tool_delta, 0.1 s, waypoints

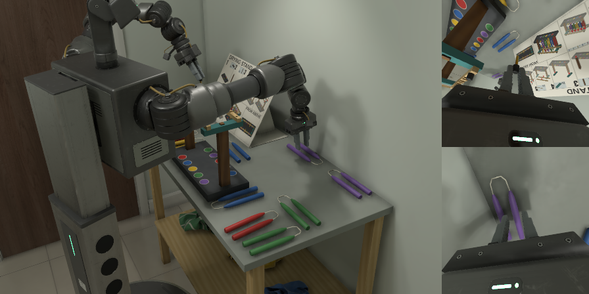R 271 841 1520, 11 99 6, -89 12 -45, 28. L -110 625 1725, 46 85 -25, 48 0 88, 13. Base. Camera 904, -2 48 88, 100 4 0

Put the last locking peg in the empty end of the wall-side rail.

R500500500499500500500 L384430499517499526487
